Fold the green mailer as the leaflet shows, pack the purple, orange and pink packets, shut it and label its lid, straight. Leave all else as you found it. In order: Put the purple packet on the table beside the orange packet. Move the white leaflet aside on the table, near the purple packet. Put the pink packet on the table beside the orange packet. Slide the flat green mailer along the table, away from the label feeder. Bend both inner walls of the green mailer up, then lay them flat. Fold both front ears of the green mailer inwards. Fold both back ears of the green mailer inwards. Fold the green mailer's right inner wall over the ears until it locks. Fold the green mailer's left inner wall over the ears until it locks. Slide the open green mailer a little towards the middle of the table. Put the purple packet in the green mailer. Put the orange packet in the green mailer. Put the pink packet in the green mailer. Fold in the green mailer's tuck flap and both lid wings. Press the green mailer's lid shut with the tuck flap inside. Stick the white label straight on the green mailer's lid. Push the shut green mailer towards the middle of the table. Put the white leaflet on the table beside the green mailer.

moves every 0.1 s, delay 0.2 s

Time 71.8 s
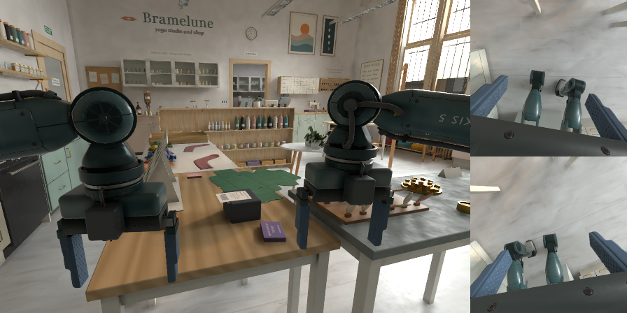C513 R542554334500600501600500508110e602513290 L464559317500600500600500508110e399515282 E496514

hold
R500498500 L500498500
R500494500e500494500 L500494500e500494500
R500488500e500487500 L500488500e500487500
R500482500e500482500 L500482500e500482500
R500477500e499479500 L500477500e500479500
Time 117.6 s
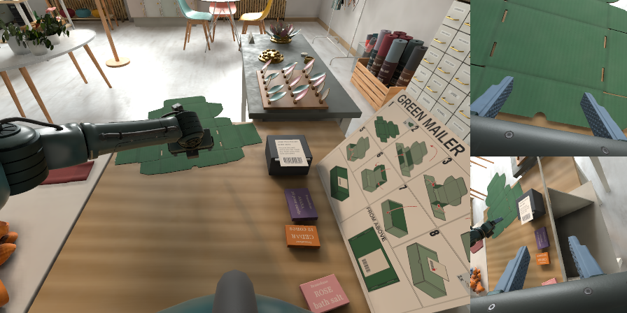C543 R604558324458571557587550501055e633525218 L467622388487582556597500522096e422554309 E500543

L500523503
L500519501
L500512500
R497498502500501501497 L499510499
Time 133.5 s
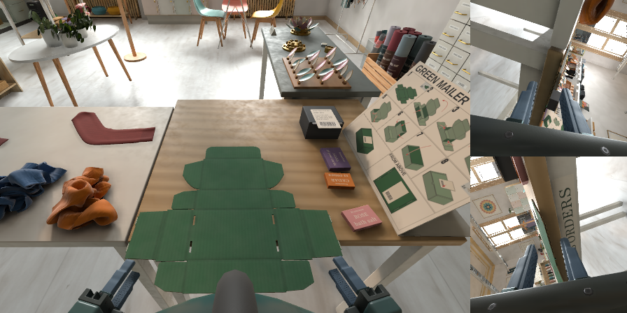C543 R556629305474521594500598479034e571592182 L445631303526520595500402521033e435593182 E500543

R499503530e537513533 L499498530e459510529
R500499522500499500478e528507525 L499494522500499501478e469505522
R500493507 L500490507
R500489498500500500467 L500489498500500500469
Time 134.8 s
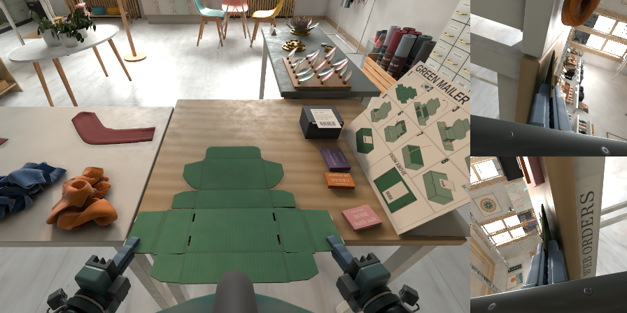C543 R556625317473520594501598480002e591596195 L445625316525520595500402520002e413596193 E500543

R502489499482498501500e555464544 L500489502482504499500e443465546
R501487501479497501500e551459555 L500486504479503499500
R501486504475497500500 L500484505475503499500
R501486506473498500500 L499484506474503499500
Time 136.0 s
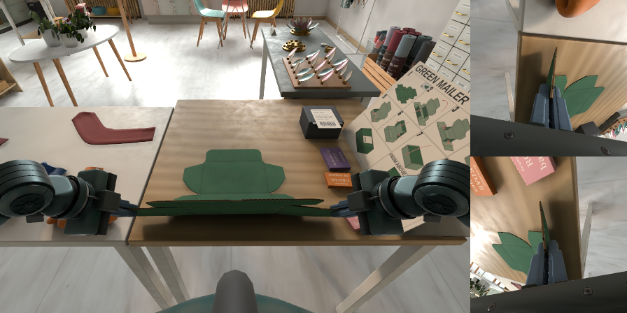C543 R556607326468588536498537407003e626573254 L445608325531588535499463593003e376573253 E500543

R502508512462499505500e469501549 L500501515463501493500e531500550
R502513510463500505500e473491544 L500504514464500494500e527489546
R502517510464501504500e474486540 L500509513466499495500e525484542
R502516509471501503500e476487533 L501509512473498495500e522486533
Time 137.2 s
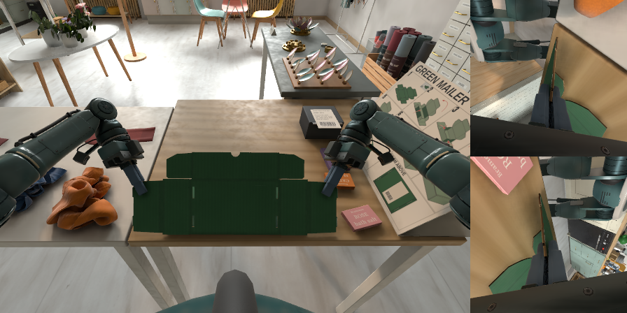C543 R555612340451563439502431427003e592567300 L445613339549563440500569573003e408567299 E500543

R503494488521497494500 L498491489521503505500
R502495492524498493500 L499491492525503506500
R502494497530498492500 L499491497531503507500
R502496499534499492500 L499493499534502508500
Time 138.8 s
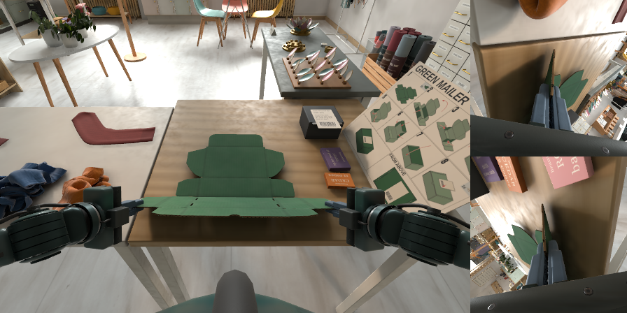C543 R556614332473563573499576435002e631563249 L445614331527563573500424566002e371563249 E500543

R497512498514500500500e486535469 L501511498514499500500e515537467
R497512498514500500500e478542461 L501512499515499500500e523543460
R497513499515500500500e469545455 L501512500515499500500e532546456
R497512500515500500500e457546451 L502512500515499500500e544548451
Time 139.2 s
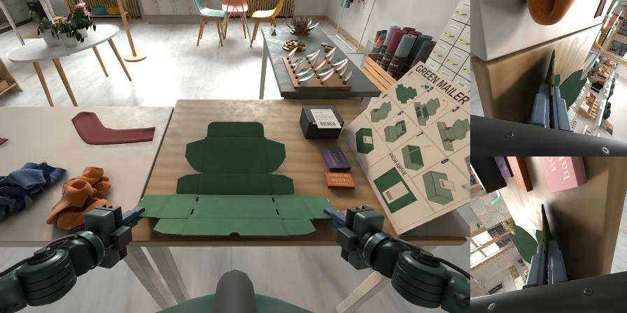C543 R557619331473544586499589454002e627574238 L445619330527545585500411547002e375574237 E500543

R497512499515500499514e441548447 L502512500516499500514e561550448
R498510498511501499500e447535460 L501511499511498501500e555537461
R501507498e472516481 Le530517482
Re493503495 L498502501e508505496
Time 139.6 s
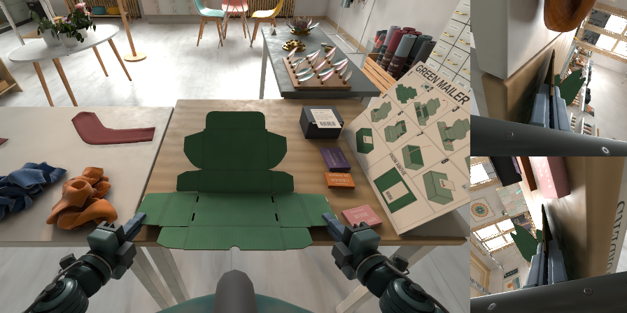C543 R556624331472524593499597475006e609594217 L446623330528523593499403524003e393594216 E500543

R500501500500500500511 L499501501500500500511e501501500
R500498492497501499500 L499498493497499500500e489492500
R500497480491503499530e524480498 L499496481492497501529e477480498
R500495472487505499500e524477496 L500495473487494502500e475477497
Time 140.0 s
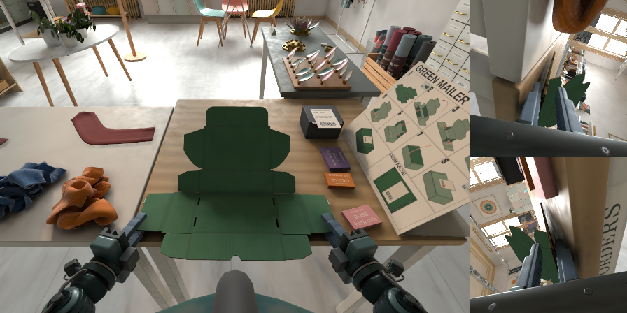C543 R556625331474520594500598480023e602598212 L445625330526520594500402521024e400598212 E500543

R499496470484508497540e516483497 L502496471484492503539e484484497
R495505473482512495500e494503494 L507505474483489505500e507504494
R489517478483515493500e465526489 L512518478484485507500e535526490
R489515487489512494500 L512514487489488506500e537527494
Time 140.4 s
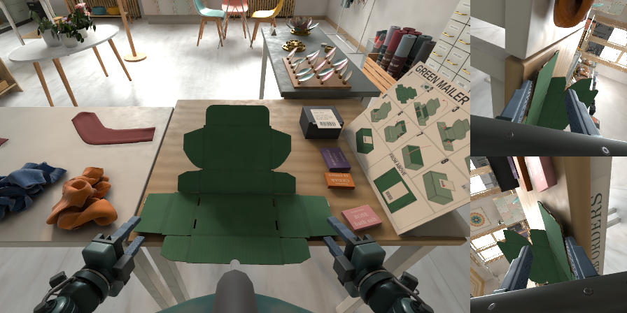C543 R556622321482535592500593464053e611590211 L445622320518536592500407536052e392590211 E500543

R494507495495505497500 L506506495
R499502500499501499500 L501502500499499500500
R500500500
hold
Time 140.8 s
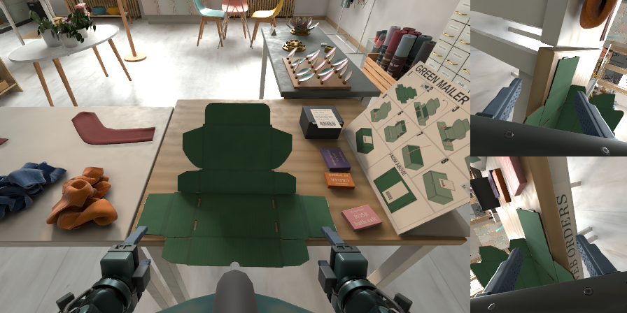C543 R552627315500552586500586448074e599598208 L449627314500551586500414551074e403598208 E500543

Re504498503
Re511496509
Re515495513
R494500500 L507499501
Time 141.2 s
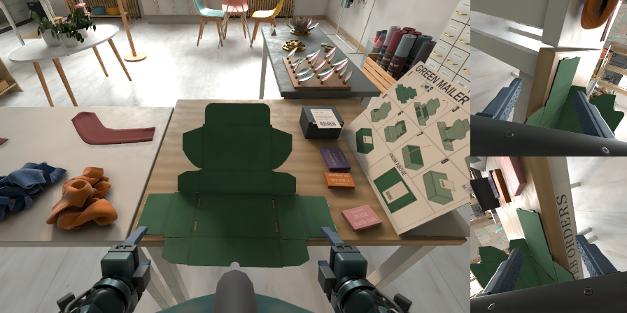C543 R552627315500551586500586449074e600598209 L449627314500551586500414551074e403598208 E500543

R480500500500501500500 L522499502500501500500
R469499499 L533499502e525518508
R466499499500502500500e471520508 L535499503500502500500
R472499499500501500485e483513514 L529499502500502500485
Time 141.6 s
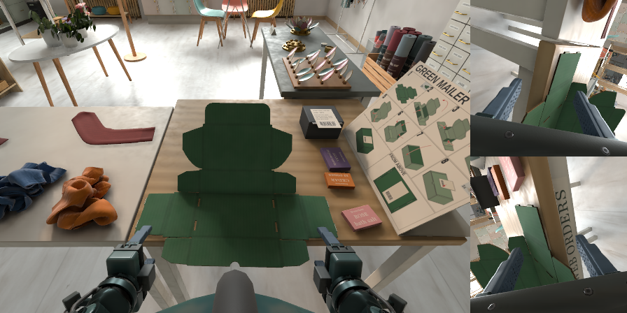C543 R548627315500551586500586449074e599600212 L453627314501551586500414551074e407601209 E500543

R486499499e497505512 L515500500
R497499498500500501470e504500506 L504499498500500500475
R500499498e504499502 L499499498
R500498498500500500473e503498501 L499498498500500500478
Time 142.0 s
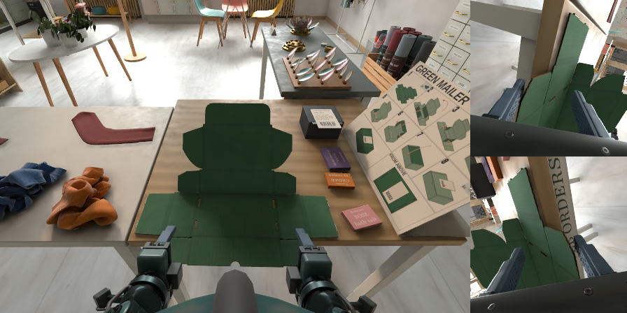C543 R537627314502551586499586449065e592606216 L464627315502551586501414551061e415606212 E500543

R500498498e504498503 L500498498
R500499498500500500477e506498505 L500499498500500500479
R500499498e507499506 L500499498
R501499498500500500479e507498507 L500499498500500500479
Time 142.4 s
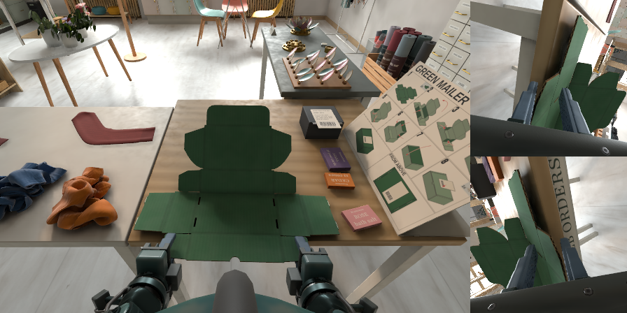C543 R537626313502551586499586449029e593605217 L464626314502551586501414551030e415606211 E500543

R500499498e506498506 L500499498
R500499498e505498505
L500500499
hold
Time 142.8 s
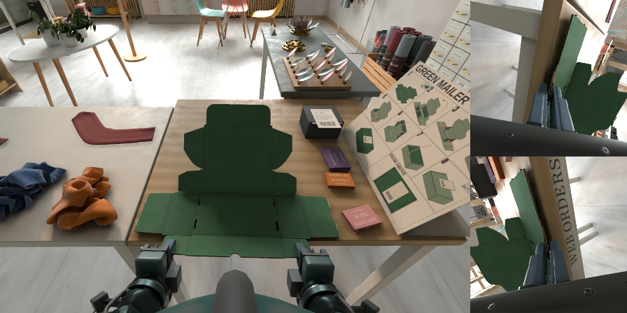C543 R537625312502551586499586449003e596604220 L464625313502551586501414551003e415606210 E500543

hold
R500501500
R500501500498500500500 L499500500498500500500
R500500501486501500500 L499499501487500500500
R500498501473501500500e486513532 L499497501473500501500
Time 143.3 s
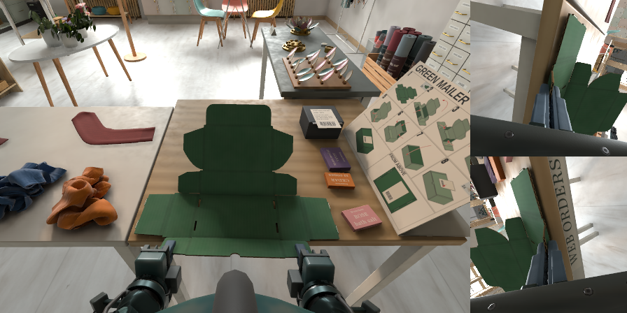C543 R537625312502551586499586449002e597604221 L464625313502551586501414551002e415606210 E500543

R501498501466500500500 L500496500466500501500
R501497500466499500500 L501494499466500501500
R500497499474499499500 L501494499474501501500e524511550
R500499500483500499500 L501497499484501500500e513504533
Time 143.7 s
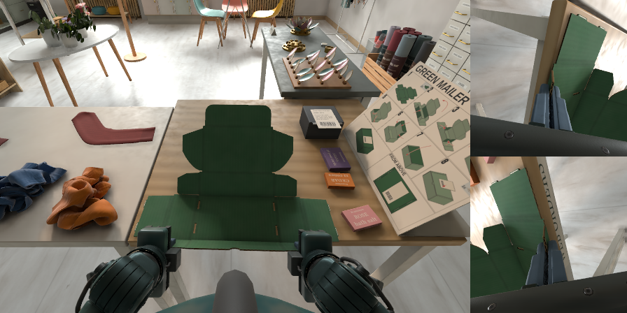C543 R537624313501579561497561421002e591609232 L464624313501580560501440580002e420611224 E500543

R500500500489500499500 L501498499489500499500
R500501500490500499500 L501498500491500499500
R501501501490500499500 L501498500490501500500
R499501501490500499500e498497521 L506496503492502499500e491494529
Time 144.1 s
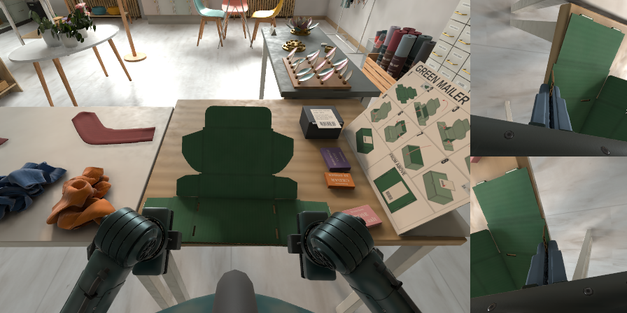C543 R537623312500592540498540408002e583612244 L464623313500592540501460592002e427614240 E500543

R499501501490500499500e513490529 L507496503492502498500e448475551
R497501501487499500500e529477545 L501499499487500499500e439463558
R496501501481499500500e532467556 L498501497480499499500e463465551
R499501501476500500500e523464553 L500500499476499499500e481468546
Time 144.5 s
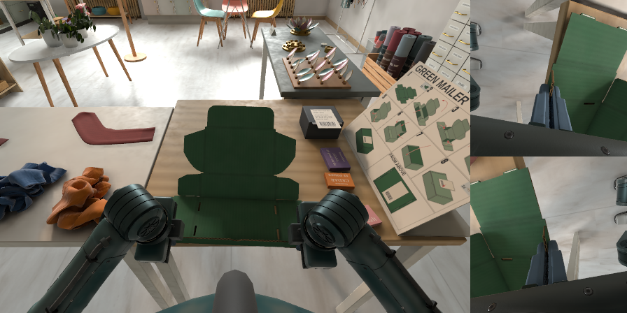C543 R537623313500596527498527404002e584610253 L465622314500596527503473596002e419610255 E500543

R500502500472500500500e513466546 L501500500473499500500e489467545
R499503501468499500500e505467543 L500500501469499500500e495466543
R499505501466499500500e497469539 L500501501466499500500e501468539
R500506501465499500500e491471536 L500502501466499500500e507470535
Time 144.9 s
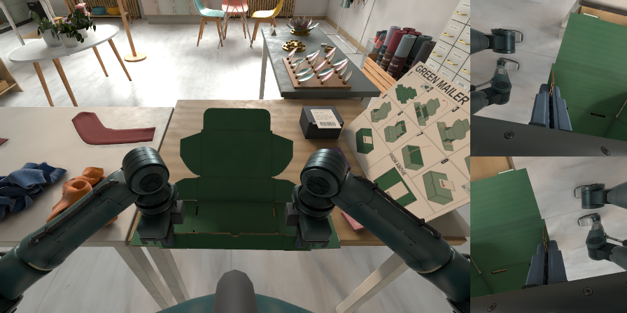C543 R537622314500600490499490400002e594595275 L464623314500600490501510599002e408594276 E500543

R500507501466499499500e486473533 L501503500466500500500e512472532
R500508500466500499500e480472533 L500504500466500499500e517472531
R500507500475500499500e482478525 L500502501476499500500e515479523
R500505501490500499500 L500500501490499500500
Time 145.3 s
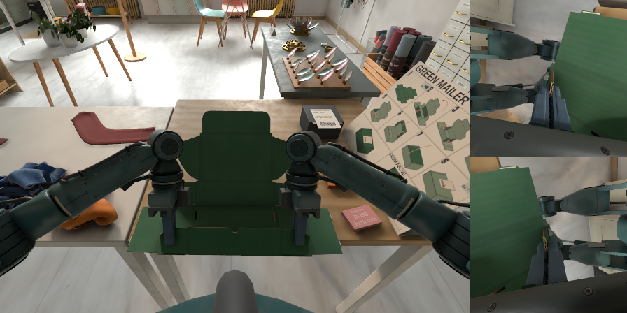C543 R537623315500581441501441419002e591582292 L464624314500581441501559581002e411581292 E500543

R500502497507500499500e511490500 L500498498507499500500e488492499
R500500494522500499500 L500496495522500500500
R500499492531500499500e538487485 L500495493531500500500
R500499490536500500500 L500496491535500500500
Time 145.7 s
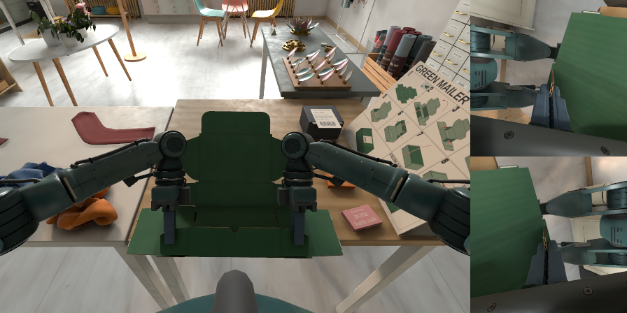C543 R537624314500577437500437423002e589575297 L464624313500577437499563577002e412575297 E500543

R501499490537499500500 L499496491536501499500
R501499491535497500500 L499498491535503499500
R500500495530490500500 L500499495530510499500
R499500501520477500500 L500499502520523500500
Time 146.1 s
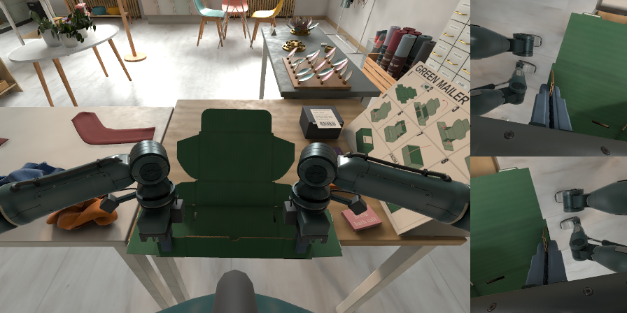C543 R536622310500599485501485401002e604570290 L464622309500599486501514599002e397571289 E500543

R498499506513467498500 L502498507513532503500e496491502
R497499508511464495500e501490505 L504498509511536505500
R495498508509464494500 L505498508510536507500
R493498508506464493500 L506498507507536508500
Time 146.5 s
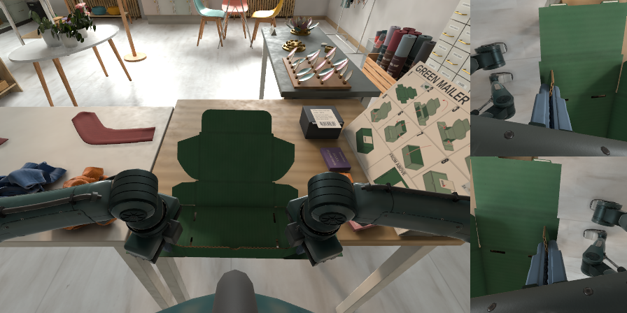C543 R536622311500599515538514408002e609569286 L465621310500599515537486592002e392569285 E500543

R492498507504464492500 L507498508505536509500
R491499506502463491500 L509498508503537509500
R490499506500463491500e490489514 L510498506502537510500e509489513
R489500504499463490500e489488514 L511499504502537510500e510488515
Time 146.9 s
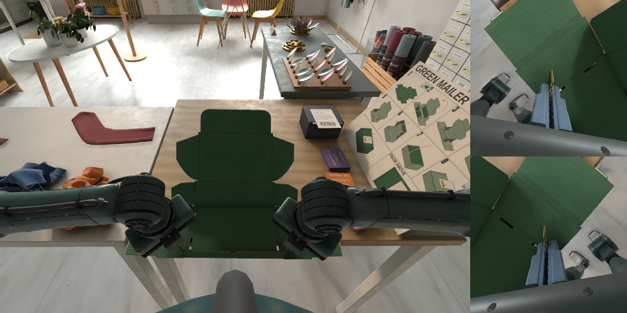C543 R532621314500597526581515443002e607565290 L468620313500597524581486557002e394566289 E500543

R489500502500463490500e488490513 L511499503502537510500
R489501500499464490500e488491512 L511499501501537510500
R489502498499464490500e487491512 L511500499501536510500
R489503497500463489500e487491512 L511500498501537510500
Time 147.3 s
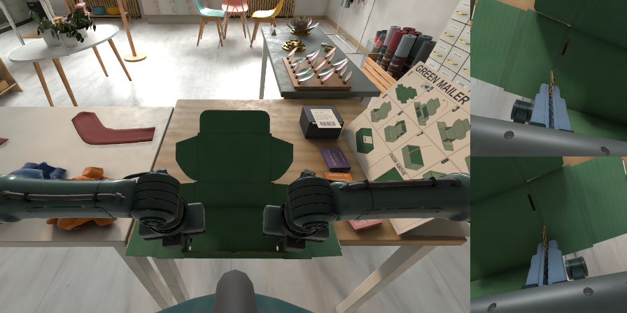C543 R527620316499596527600502496002e603560296 L473620315500597525600499504002e399561295 E500543

R490503495500463489500e486491511 L510500496501537510500
R492503494499464489500e487491510 L509501494501537510500
R493504492500464488500e486491510 L508501493501537511500
R494505491500463488500e487491509 L507502492501537511500
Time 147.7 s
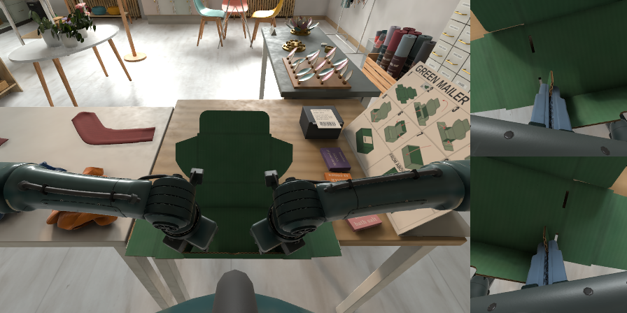C543 R522620315498596528586487549002e597556301 L479620314500596526587513452002e404557300 E500543

R497505492500469489500e488491508 L505502492500531510500
R500504495499483493500e495496504 L501501495500517506500
R504502500500501498500e500501500 L497499499501499501500
R507501503502519504500e506507496 L493497504503480495500
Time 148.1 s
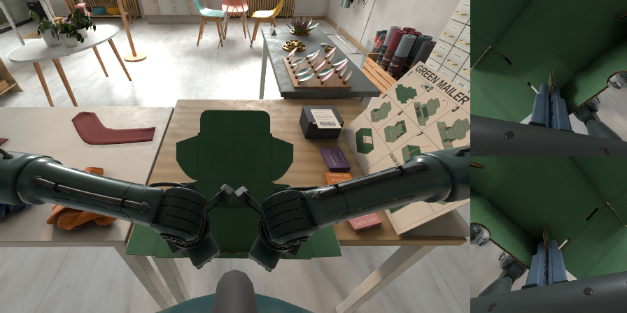C543 R518621312498596528552477582002e592552305 L482621311501596528552523418002e409554304 E500543

R511500506504532508500e511512492 L490497506505468490500
R513499506505537510500e513514490 L488497506505464488500
R514499504505537512500e514513488 L487496504505464487500
R514499503505537513500 L486497502505464487500
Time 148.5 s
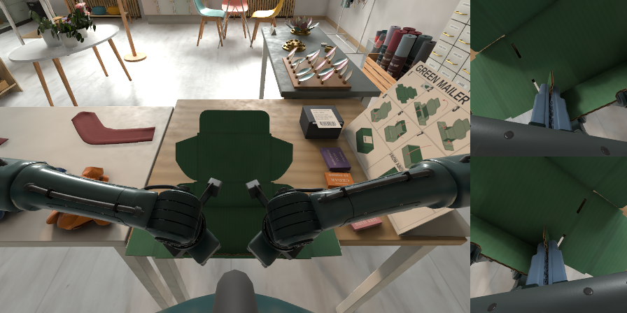C543 R520620313499594533577480561002e594555303 L480620312501595532577520440002e407556302 E500543

R515499501505537514500 L485498501505464486500
R515500500505537515500 L485499499505464485500
R515500498505536515500e514515484 L486499497505464484500
R514501496505536516500e514515483 L486500496505464483500
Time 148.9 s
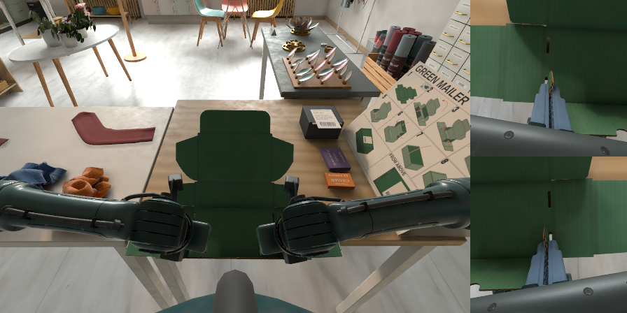C543 R526619314499592540599496510002e600561298 L475619314501591540599504490002e401562296 E500543

R512501496505530514532e511513484 L488501496504471485532
R507501498503516508500 L493501497502484492500
hold
hold
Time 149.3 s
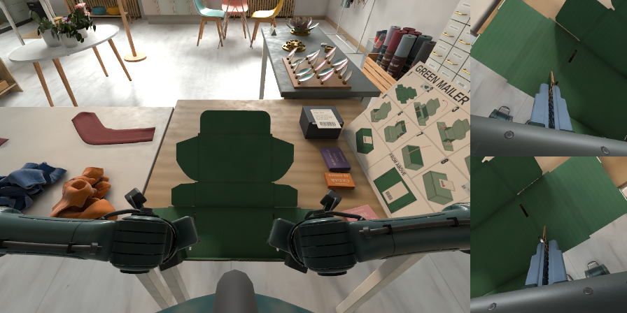C543 R531619313500588547592518466008e605567291 L470619312500588547592482534008e395569289 E500543

R500500500500501500500
hold
R502495501 L499495501
R506483506 L494483505
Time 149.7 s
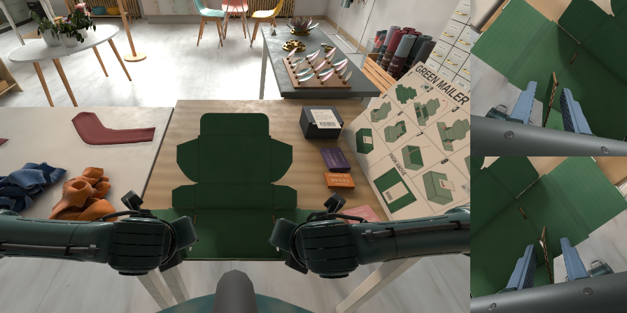C543 R531620313500588547591519464034e606568290 L470619312500588547591481536034e395569288 E500543

R509473510500500500506 L491472509500500500506
R510469510 L490468510e490479501
R511475512499494501500 L489475512500505498500e482478492
R513490516499481505500 L487490516499518494500e465478470
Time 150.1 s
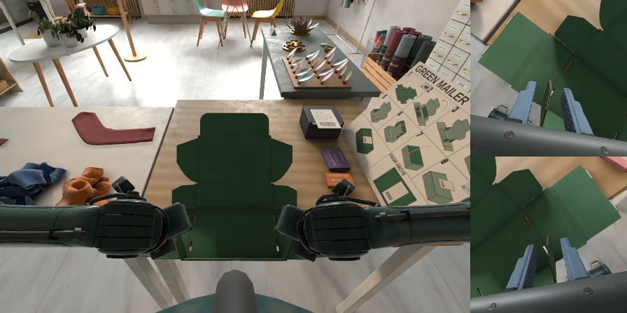C543 R534611316500588547591519464034e608564290 L467611315500588547591481536040e393565288 E500543

R515502519499471509500 L485501519498529491500e459478455
R516505519499467511500 L484504520499534490500e465478454
R515504518499467511500e525479465 L484503519500533489500e476479463
R514504516499470509500e514484479 L486503517500530490500e486485477
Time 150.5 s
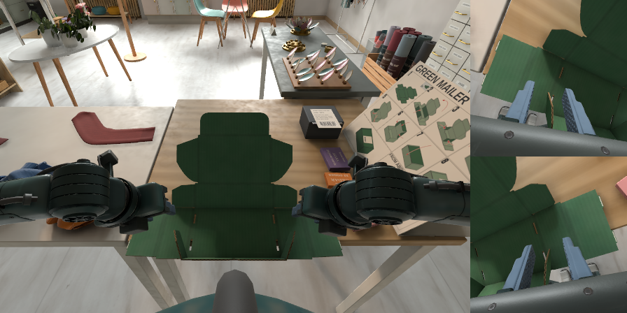C543 R540607323478588542596527493040e621555279 L461607322522588541596473507040e380555277 E500543

R512504515500473508500 L488503516500527491500
R509506515499473509500 L491505515500527492500
R507508515499472509500 L493507515500528492500
R504509516499470509500 L495509517500530491500
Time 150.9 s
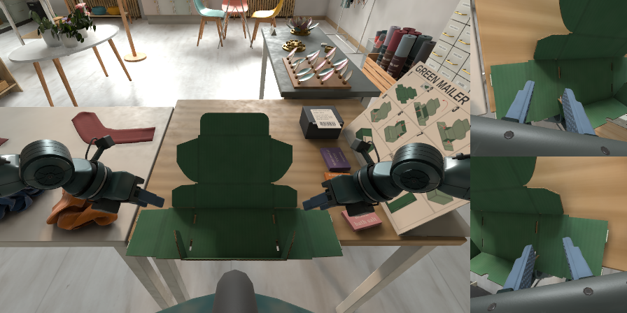C543 R546609330451584525585540534040e628548268 L455609329549583525585460467040e373549266 E500543

R501512518499468510500 L499512519500532490500
R499515520499467510503 L502514520500533490503
R499516520500468510500 L502515520500532491500
R500515519500470510500 L501515518500530491500
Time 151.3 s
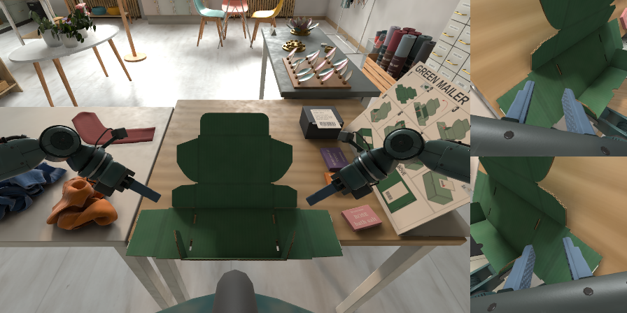C543 R548614338434575496555551566040e623554276 L453614337566575497555449434041e378554274 E500543

R501513515500475508500 L500513515500525493500e540510537
R501510513500479506500 L499510513500521494500
R502509512500481505500 L498509512500519495500
R501507509500486504500 L499507509500514496500
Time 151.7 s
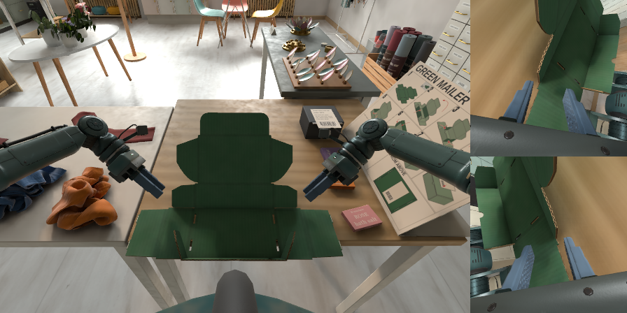C543 R547620345432566467516557581043e606563292 L453619344568566467516443419043e395562291 E500543

R501504505
hold
hold
R501501500500500499500 L499501501
